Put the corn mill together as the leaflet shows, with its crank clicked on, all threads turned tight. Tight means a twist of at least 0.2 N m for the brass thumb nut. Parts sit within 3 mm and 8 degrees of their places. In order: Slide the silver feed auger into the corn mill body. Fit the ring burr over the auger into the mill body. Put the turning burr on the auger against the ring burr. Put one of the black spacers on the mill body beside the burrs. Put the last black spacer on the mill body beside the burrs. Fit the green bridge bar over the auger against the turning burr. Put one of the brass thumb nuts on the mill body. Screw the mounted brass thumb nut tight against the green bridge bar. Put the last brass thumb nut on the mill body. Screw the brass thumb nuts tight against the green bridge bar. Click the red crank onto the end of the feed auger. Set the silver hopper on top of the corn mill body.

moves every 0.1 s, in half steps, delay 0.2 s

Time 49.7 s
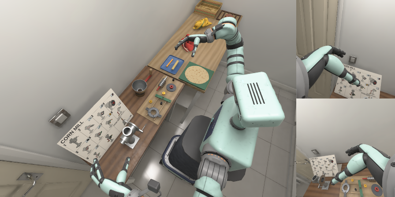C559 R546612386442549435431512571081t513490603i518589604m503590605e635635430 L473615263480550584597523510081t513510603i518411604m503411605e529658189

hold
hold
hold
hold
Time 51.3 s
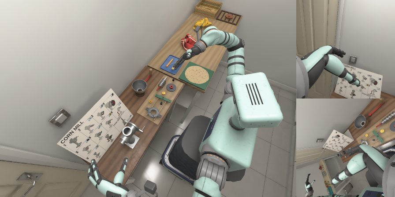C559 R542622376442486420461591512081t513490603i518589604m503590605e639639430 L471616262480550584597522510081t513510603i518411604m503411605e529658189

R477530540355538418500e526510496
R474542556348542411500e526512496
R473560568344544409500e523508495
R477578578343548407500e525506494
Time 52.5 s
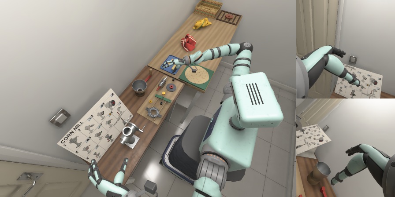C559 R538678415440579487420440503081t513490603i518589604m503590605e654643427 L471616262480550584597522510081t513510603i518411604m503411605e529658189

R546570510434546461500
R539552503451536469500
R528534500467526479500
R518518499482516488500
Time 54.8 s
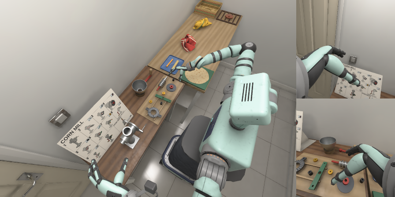C559 R552700418458578453425500566081t513490603i518589604m503590605e657642425 L471616262480550584597522510081t513510603i518411604m503411605e529658189

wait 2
R493504504505498496500t500505501i500495501m500495500
R485512510511496490500t500510501i500490501m500489500
R473522518520494486500t500508502i500494501m500496500
R460532524528492480500t500525502i500485502m500491500
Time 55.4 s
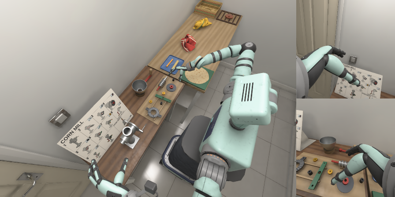C559 R551701418460579454425500566081t513490604i518588605m503589605e656643426 L471616262480550584597522510081t513510603i518411604m503411605e529658189

R449542532536492474500t500503500i500498500m500497500e426560531
R443548534541490469500t500512500i500492500m500495500e408560527
R442552532543488470500t502527495i499481498m500489499
R450552529540490472500t500496499i500502499m500499500
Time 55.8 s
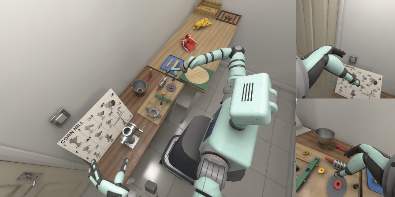C559 R543709424475592469421499561055t513509606i518574607m503579605e645655432 L471616262480550584597522510081t513510603i518411604m503411605e529658189

R462550523532494478500t500486499i500509499m500503500
R475544517522494487500
R486534509513496494500
R497524504505500497500
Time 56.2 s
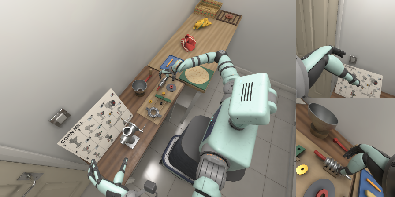C559 R533721431497600494416500555050t513511605i517572606m503576605e627666434 L471616262480550584597522510081t513510603i518411604m503411605e529658189

R503512501
hold
hold
hold
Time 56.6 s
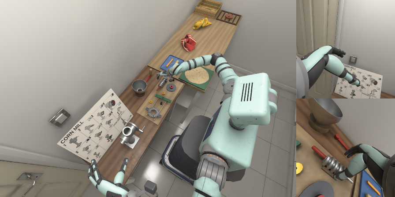C559 R531727432500600500416500554066t513500605i518578605m503579605e623670434 L471616262480550584597522510081t513510603i518411604m503411605e529658189

R503518501t500504500i500495500m500495500
R504536500500498500500
R504538500t500504500i500495500m500495500
R504534500t500504500i500495500m500495500
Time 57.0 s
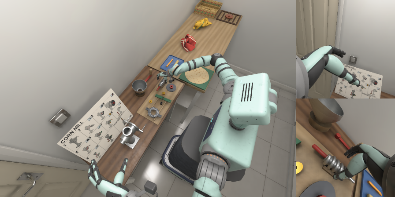C559 R531730432500600500416500554062t513502605i517576605m503576605e623671433 L471616262480550584597522510081t513510603i518411604m503411605e529658189

R502520499t500504500i500495500m500495500
R502508499t500504500i500495500m500495500
Rt500504500i500495500m500495500
Rt500504500i500495500m500495500
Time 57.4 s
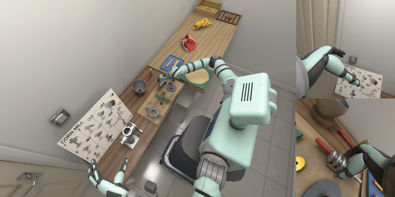C559 R531737432500600500415500553051t513506605i517570605m503570605e623675433 L471616262480550584597522510081t513510603i518411604m503411605e529658189

Rt500504500i500495500m500495500
Rt500504500i500495500m500495500
Rt500499500i500495500m500495500
Ri500495500m500495500
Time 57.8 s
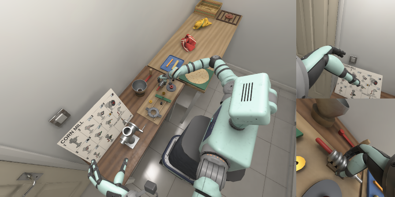C559 R531737432500600500415500553042t513510605i517564605m504565605e623675433 L471616262480550584597522510081t513510603i518411604m503411605e529658189

Ri500495500m500495500
Ri501500500m500495500
Rt500511499i500494499m500497499
Rt502532492i499482494m500491496
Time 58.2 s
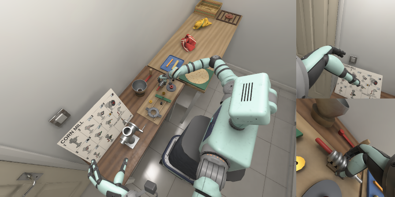C559 R531737432500600500415500553038t513509605i517560605m504560606e623675433 L471616262480550584597522510081t513510603i518411604m503411605e529658189

Rt505547481i499471487m500485493
Rt506549477i499469485m501483492
R502488499t506550476i500467484m501480492
R502478499
R500462496t506549475
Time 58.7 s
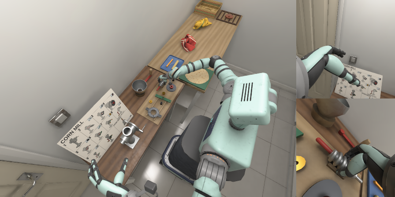C559 R531737432500600500415500553033t513513604i517558605m503559605e623675433 L471616262480550584597522510081t513510603i518411604m503411605e529658189

R498448487i499467484
R490438469
R478438446502500499500
R469448422
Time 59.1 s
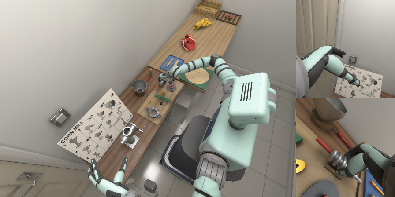C559 R531731431500600500415500553033t513513605i517558605m504558605e623672433 L471616262480550584597522510081t513510603i518411604m503411605e529658189

R460456404
R455460393
R455462389e406498477
R456462386500500500500e400492469
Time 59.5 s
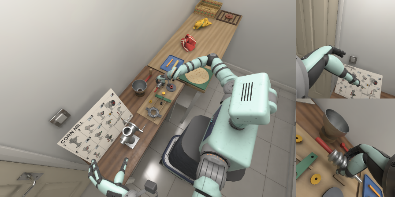C559 R524721416501600501415500553032t513513605i518558605m504559606e613671432 L471616262480550584597522510081t513510603i518411604m503411605e529658189

R455462389e398488459
R455462389500500500500
R456462388
R456462388
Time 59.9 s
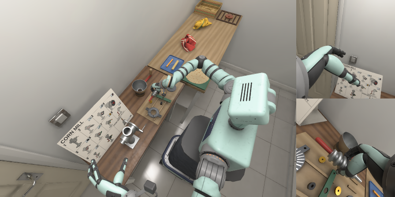C559 R513714391501600501415500553032t513513605i518558605m504559606e591670426 L471616262480550584597522510081t513510603i518411604m503411605e529658189

R456462390
R458464396500500500500
R461466401
R466474416
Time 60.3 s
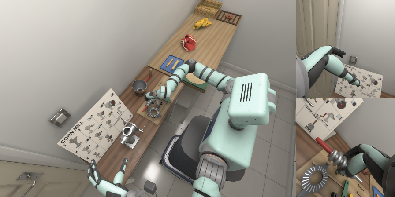C559 R503707367501600502415500553032t513513605i518558605m504559606e571665411 L471616262480550584597522510081t513510603i518411604m503411605e529658189

R473480435
R483486460
R490490480
R496492493
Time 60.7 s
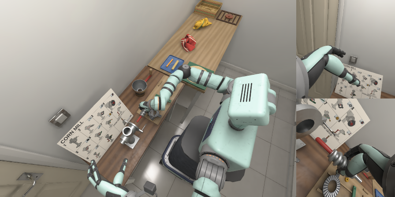C559 R494703348502600502416500554032t513513605i518558605m504559606e558660395 L471616262480550584597522510081t513510603i518411604m503411605e529658189

R502492499
hold
hold
hold
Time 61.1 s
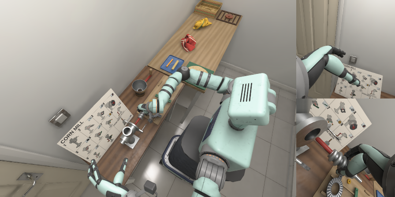C559 R492703345501600502415500553032t513513605i518558605m504559606e557660392 L471616262480550584597522510081t513510603i518411604m503411605e529658189

hold
R505492502
hold
R505494502
hold
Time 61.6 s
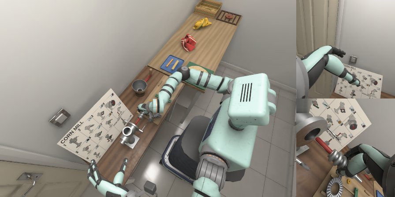C559 R492703345501600501415500553032t513513605i518558605m504559606e557660393 L471616262480550584597522510081t513510603i518411604m503411605e529658189

R504492500502500499500
hold
R501492497
R499492494
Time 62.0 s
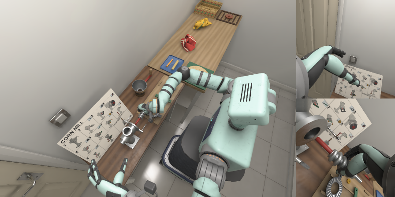C559 R493703345502600502415500553032t513513605i518558605m504559606e557660392 L471616262480550584597522510081t513510603i518411604m503411605e529658189

R495492485
R489490477502502499500
R483490470504504498500
R481490465
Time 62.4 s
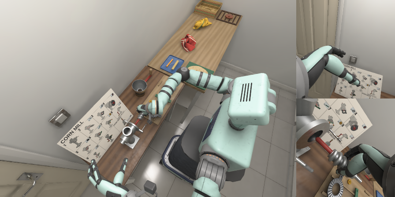C559 R491703343502600502416500554032t513513605i518558605m504559606e556660390 L471616262480550584597522510081t513510603i518411604m503411605e529658189

R482492464502502499500
R484490468503502501500
R487490473
R489492477500500500500
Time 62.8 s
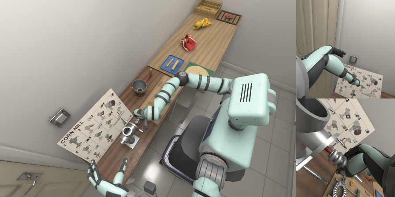C559 R486702335504600505417500555032t513513605i518558605m504559606e552659381 L471616262480550584597522510081t513510603i518411604m503411605e529658189

R489492478
R491492478
R492492479
R491492482
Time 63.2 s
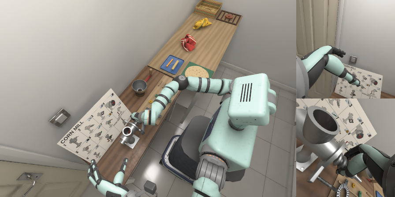C559 R483702330504600505417500556032t513513605i518558605m504559606e550658373 L471616262480550584597522510081t513510603i518411604m503411605e529658189

R495492485
R497492490
R500492496
hold
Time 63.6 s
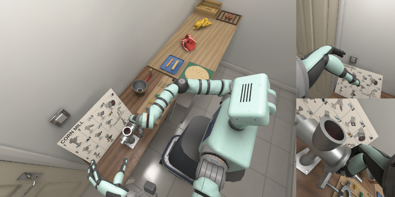C559 R480702326504600505417500556032t513513605i518558605m504559606e549658367 L471616262480550584597522510081t513510603i518411604m503411605e529658189

hold
R505496502t505541484i498474489m500484494
Rt501515498i499491498m500494499
Rt500499500i499500500m500501500
Rt500499500i499501500
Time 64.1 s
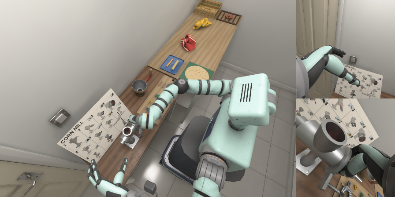C559 R480702325504600505417500556033t513513605i519558605m504559606e549658366 L471616262480550584597522510081t513510603i518411604m503411605e529658189

Rt500499499i500502499m500502499
Rt500499499i500502499m500502499
Rt500496499i499505500m500505499
Rt500494499i499511500m499510499
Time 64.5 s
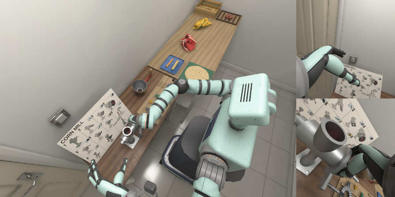C559 R480702325504600505417500556038t513510605i519560605m504561606e549658367 L471616262480550584597522510081t513510603i518411604m503411605e529658189

R503498501t500497500m499508500
Rt500501501i499504500m499504500
R504496500
R505488502t500503500
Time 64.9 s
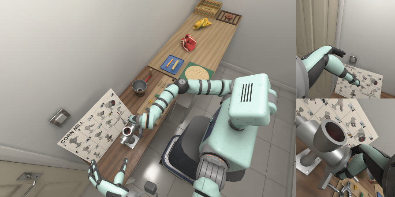C559 R480702325504600505417500556052t513505604i518570605m504570605e549658366 L471616262480550584597522510081t513510603i518411604m503411605e529658189

R507480505t500502500
R509468509
R509460509
R508464507
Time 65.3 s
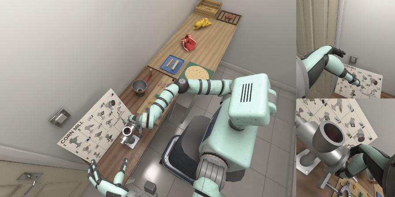C559 R481700326504600505417500555049t513508604i518570605m503570605e549657367 L471616262480550584597522510081t513510603i518411604m503411605e529658189

R505474506
R504486505
R505492502
hold
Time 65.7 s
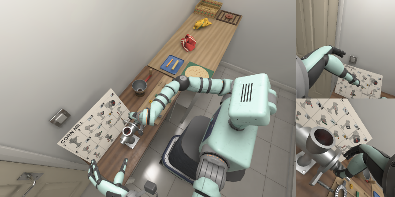C559 R481694327503600505417500556049t513509604i517570605m503570605e549654369 L471616262480550584597522510081t513510603i518411604m503411605e529658189

hold
R509498509494500505500t500503500i500497500m500497500
R513498518484500512500t500505500i500495500m500495500
R520498532471500518500i500495500m500495500
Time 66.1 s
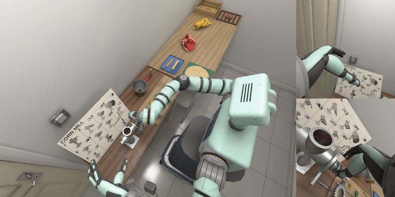C559 R482693328504600505417500556049t513509604i517570605m503570605e549653369 L471616262480550584597522510081t513510603i518411604m503411605e529658189

R528498544460498524500t500505500i500495500m500495500
R535500550454498529500t500504500i500495500m500495500
R536500551450500531500t500504500i500495500m500495500
R533502550450500531500t500504500i500495500m500495500
